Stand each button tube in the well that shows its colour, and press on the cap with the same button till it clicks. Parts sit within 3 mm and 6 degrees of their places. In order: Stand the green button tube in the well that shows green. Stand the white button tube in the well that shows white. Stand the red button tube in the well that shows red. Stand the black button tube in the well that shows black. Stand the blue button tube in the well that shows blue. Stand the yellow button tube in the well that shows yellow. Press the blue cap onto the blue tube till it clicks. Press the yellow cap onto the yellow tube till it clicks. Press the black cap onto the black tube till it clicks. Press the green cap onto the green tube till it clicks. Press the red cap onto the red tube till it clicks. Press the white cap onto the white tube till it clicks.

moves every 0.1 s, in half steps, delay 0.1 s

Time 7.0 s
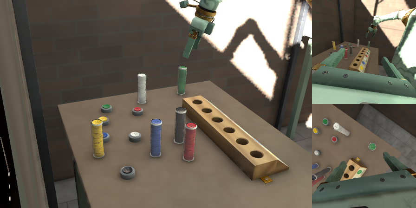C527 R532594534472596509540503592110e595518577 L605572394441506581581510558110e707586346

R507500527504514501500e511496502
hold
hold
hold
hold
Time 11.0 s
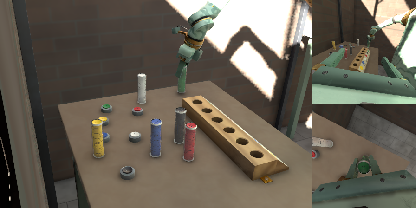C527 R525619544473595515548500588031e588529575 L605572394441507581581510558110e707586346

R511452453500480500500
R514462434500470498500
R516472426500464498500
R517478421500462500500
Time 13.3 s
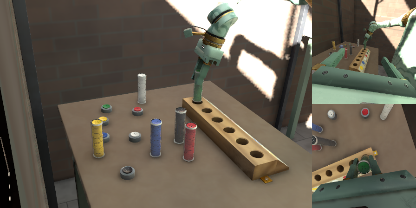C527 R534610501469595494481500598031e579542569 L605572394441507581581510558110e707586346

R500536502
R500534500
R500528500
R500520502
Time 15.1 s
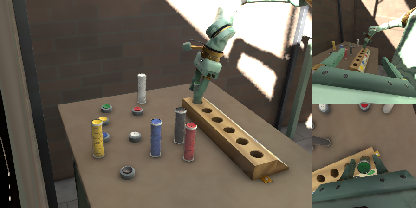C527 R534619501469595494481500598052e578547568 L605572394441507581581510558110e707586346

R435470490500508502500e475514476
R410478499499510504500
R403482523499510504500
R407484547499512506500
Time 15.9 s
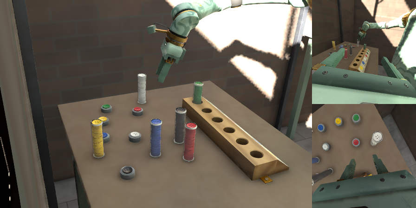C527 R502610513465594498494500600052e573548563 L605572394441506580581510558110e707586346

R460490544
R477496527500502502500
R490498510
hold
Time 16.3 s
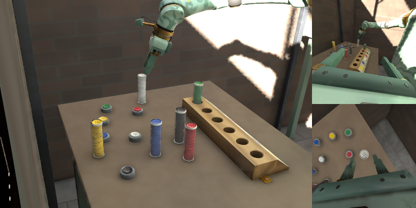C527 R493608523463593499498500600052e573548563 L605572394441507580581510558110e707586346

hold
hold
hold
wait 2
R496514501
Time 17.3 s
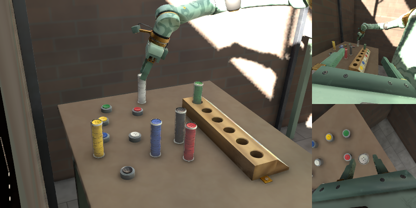C527 R489615523463593499498500600052e571551561 L605572394441507580581510558110e707586346

R488530500
R492520500
R496512501
R498506500
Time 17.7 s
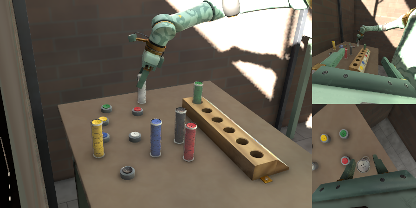C527 R487622523463593499498500600052e570556558 L605572394441507581581510558110e707586346

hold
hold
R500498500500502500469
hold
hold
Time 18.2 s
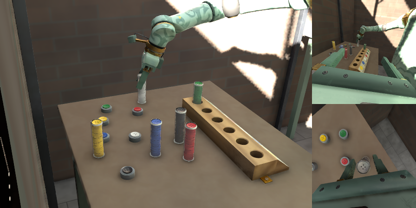C527 R486622523463593500499500600052e569556557 L605572394441507581581510558110e707586346

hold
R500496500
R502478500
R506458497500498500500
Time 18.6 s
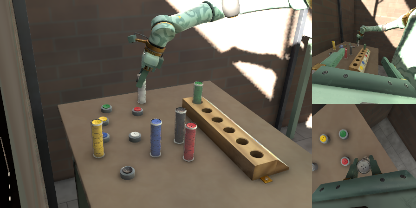C527 R486621523463593500499500600031e569556557 L605572394441507581581510558110e707586346

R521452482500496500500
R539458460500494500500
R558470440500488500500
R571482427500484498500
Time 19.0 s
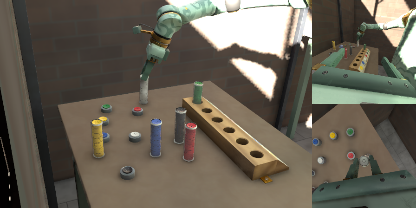C527 R492612517462593499495500600031e571552560 L605572394441506581581510558110e707586346

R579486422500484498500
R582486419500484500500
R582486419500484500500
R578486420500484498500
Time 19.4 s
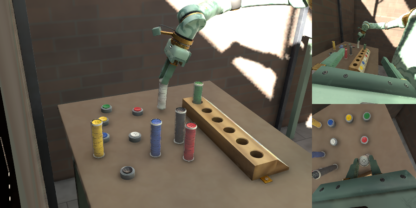C527 R509609500462592495483499599031e572550562 L605572394441506581581510558110e707586346

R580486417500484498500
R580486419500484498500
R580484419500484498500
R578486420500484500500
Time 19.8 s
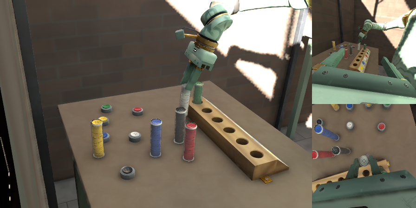C527 R526606482464593490472499596031e569554558 L605572394441507581581510558110e707586346

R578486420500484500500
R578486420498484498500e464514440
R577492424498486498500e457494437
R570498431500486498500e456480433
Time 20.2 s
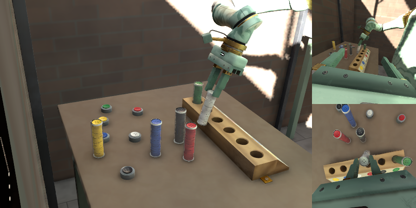C527 R543603465465593485461500592031e562558547 L605572394441507581581510558110e707586346

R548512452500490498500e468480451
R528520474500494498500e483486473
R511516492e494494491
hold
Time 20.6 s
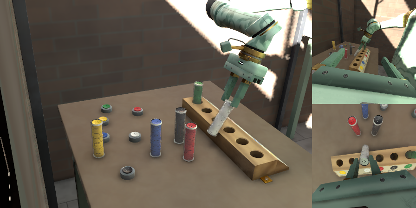C527 R552606455466593484455499589031e555555536 L605572394441506581581510558110e707586346

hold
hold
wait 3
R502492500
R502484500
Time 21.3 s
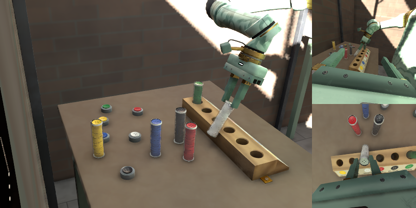C527 R552606455466593483455500589031e555554536 L605572394441507581581510558110e707586346

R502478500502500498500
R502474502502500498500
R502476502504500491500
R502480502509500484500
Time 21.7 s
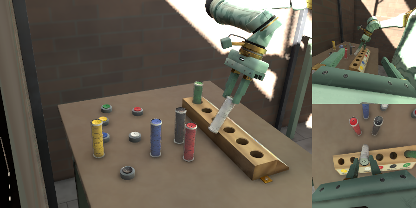C527 R553602455468593484455500589031e554552535 L605572394441506581581510558110e707586346

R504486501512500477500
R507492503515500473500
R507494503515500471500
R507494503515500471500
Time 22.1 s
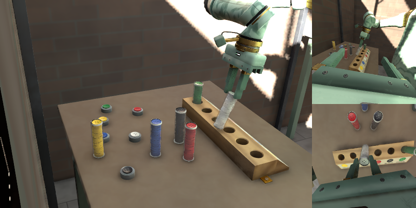C527 R553599456484598492455499589031e552550532 L605572394441506580581510558110e707586346

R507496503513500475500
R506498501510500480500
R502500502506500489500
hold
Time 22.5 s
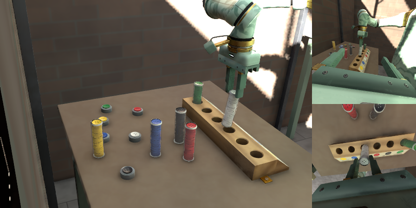C527 R555598456504600502455500589031e551548527 L605572394441506580581510558110e707586346

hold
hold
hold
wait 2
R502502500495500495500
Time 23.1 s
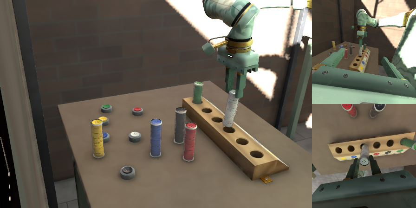C527 R555598456505600503455500589031e551548527 L605572394441507581581510558110e707586346

R500506500493500493500
R500510502493500493500
R500514500495500495500
R500518500497500496500
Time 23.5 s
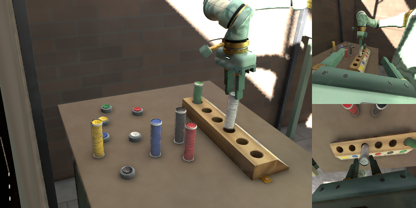C527 R555600456510600498455506589031e552550529 L605572394441507581581510558110e707586346

R500522500
R502530500
R502536502
R500534502
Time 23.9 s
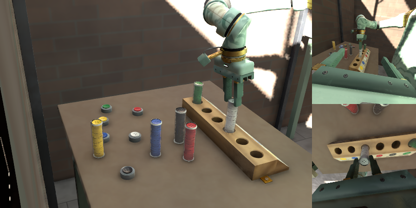C527 R555606456511599498455507589031e553553530 L605572394441507581581510558110e707586346

R500528500
R500520500
R500512500
hold
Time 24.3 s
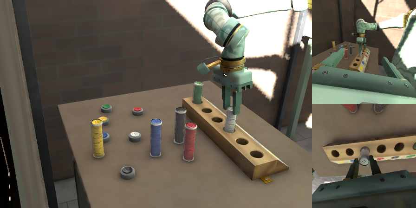C527 R555612456511599498455507589031e553556530 L605572394441507581581510558110e707586346

R502504500
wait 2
R500502502500500500521
hold
R500500500
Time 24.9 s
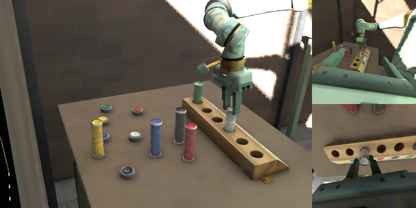C527 R555612456511599498455507589039e553556530 L605572394441506581581510558110e707586346

R500494498
R495480497498500502500
R486470491497498505500
R463476477494496513500
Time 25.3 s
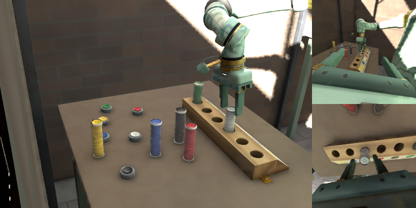C527 R554610456510599498455507589052e553556530 L605572394441506581581510558110e707586346

R440486463490494524500
R428496457488492531500
R424500454486492535500
R426502455486492533500
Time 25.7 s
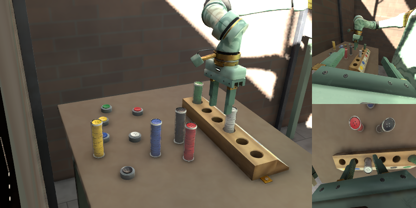C527 R543607449495599491450505586052e552554526 L605572394441506580581510558110e707586346

R433502458488492531500
R449502467492494522500
R465500478494496513500
R482500489498498509500
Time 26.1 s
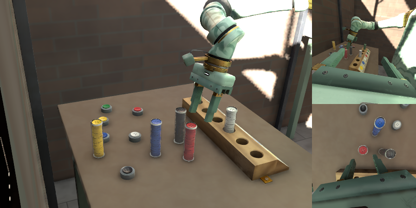C527 R528608440475595483445500583052e551555522 L605572394441507580581510558110e707586346

hold
hold
hold
hold
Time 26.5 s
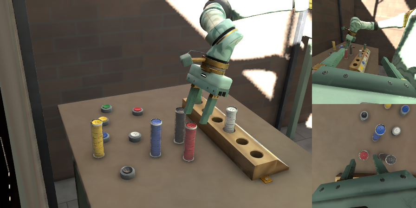C527 R526608439471594482444499583052e551555521 L605572394441507581581510558110e707586346

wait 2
R495514497
R491530494
R488544492
R486550491
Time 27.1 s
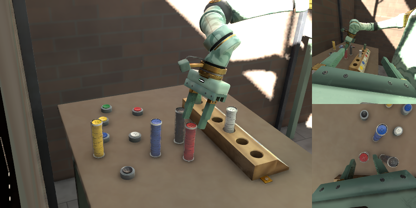C527 R524612438472594482444499583052e551557520 L605572394441507580581510558110e707586346

R488544492498500500500
R493530495
R495520497
R495512497
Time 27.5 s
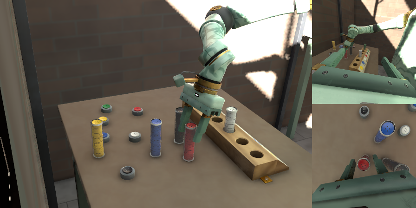C527 R522621436472594481444500583052e552562518 L605572394441507581581510558110e707586346

R498506498
hold
hold
R502500502500500500469
hold
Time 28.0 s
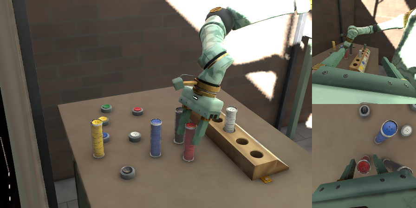C527 R522622436472594481444500583052e553563517 L605572394441507581581510558110e707586346

hold
R500498500
R500494500
R500478500
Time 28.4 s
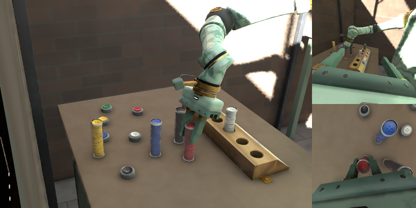C527 R522622436472594481444500583031e553563517 L605572394441506581581510558110e707586346

R503458504
R516448521500498500500
R533450543500496500500
R547458564500494500500
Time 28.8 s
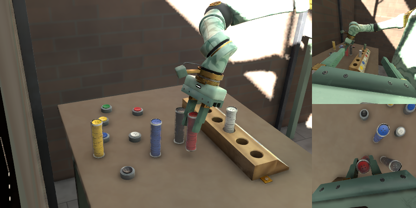C527 R524614439471594481443500582031e552559520 L605572394441506581581510558110e707586346

R558466578500492498500
R563468585502492498500
R563470585502492498500
R560478580502492498500
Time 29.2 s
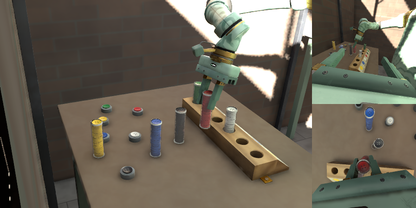C527 R536606456473594479439500579031e556554537 L605572394441506581581510558110e707586346

R555486573502494500500
R539504552500496500500
R524518530
R511514512
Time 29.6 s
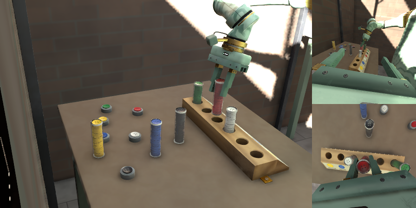C527 R546605469473594478436500577031e564549553 L605572394441506581581510558110e707586346

R503504504
hold
hold
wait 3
R500510500
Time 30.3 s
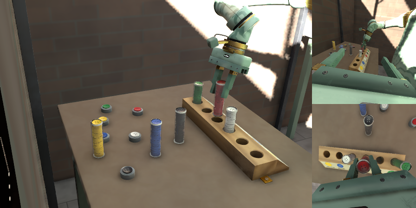C527 R547606470474594478436500577031e565549554 L605572394441507581581510558110e707586346

R500522502
R502524502
R500524500500498500500
R500530500
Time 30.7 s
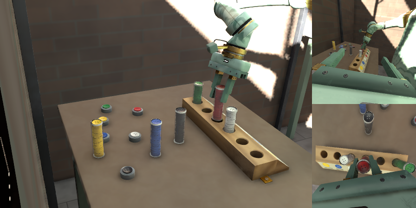C527 R547610470474594478435500576031e565551554 L605572394441507581581510558110e707586346

R500536502
R500534502
R500526500
R500518500
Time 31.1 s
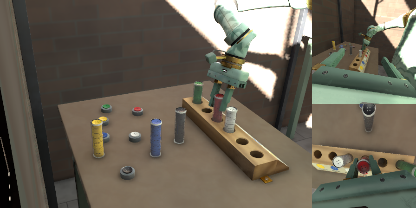C527 R547618470474594478435500576031e566553554 L605572394441507581581510558110e707586346

R500512500
R500506500
hold
hold
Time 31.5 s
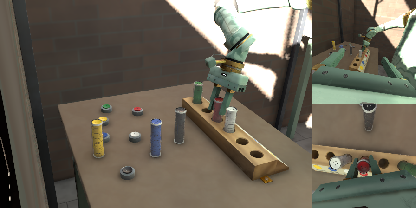C527 R547620470474594478435500576031e566555553 L605572394441507581581510558110e707586346

R500500500500500500521
R500498500
hold
hold
hold
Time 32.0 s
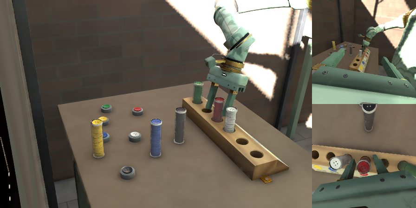C527 R547620470474594478435500576052e566555553 L605572394441507581581510558110e707586346

hold
R500496500
R494480499500502500500
R482464493500506500500
R453460481500516500500
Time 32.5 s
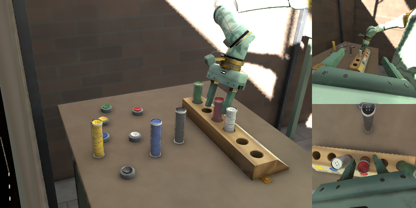C527 R546617470474594478436500577052e565554553 L605572394441506581581510558110e707586346

R424464468500526500500
R411468462500530500500
R412472464500530502500
R433480472500520502500
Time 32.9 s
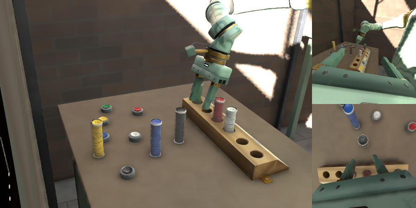C527 R529610463471594484452500588052e560554545 L605572394441507580581510558110e707586346

R458486482500512502500
R480492492
R493498497500502500500
R500500500
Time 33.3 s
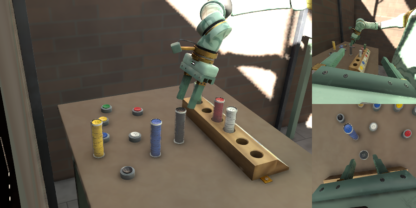C527 R521607460469594487459500591052e556554538 L605572394441507581581510558110e707586346

hold
hold
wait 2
R496516499
R489532496e498508492
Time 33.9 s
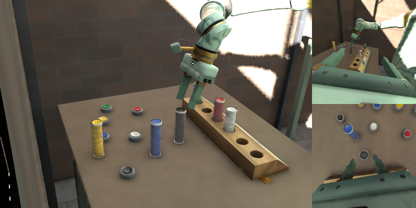C527 R521608459469594486459500591052e556554537 L605572394441507581581510558110e707586346

R485544495
R484548493
R489542494
R491530496
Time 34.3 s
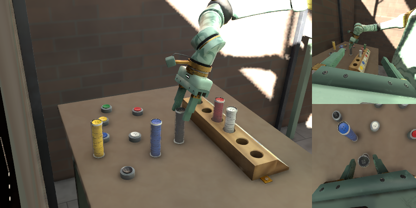C527 R518618458469594487459500591052e556557535 L605572394441507580581510558110e707586346

R493520497
R496514499
hold
R500500500
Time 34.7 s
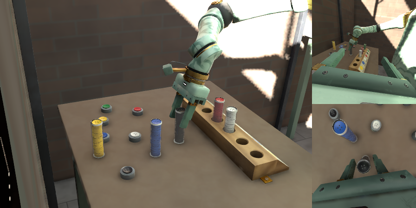C527 R516622458469594487459500591052e556560533 L605572394441507581581510558110e707586346

R500498500500500502469
hold
hold
hold
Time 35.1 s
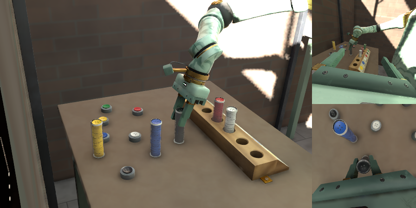C527 R516622458469594487459499591031e556560533 L605572394441507581581510558110e707586346

R500496500
R500480500
R502460502
R511444512
R521436524500502498500
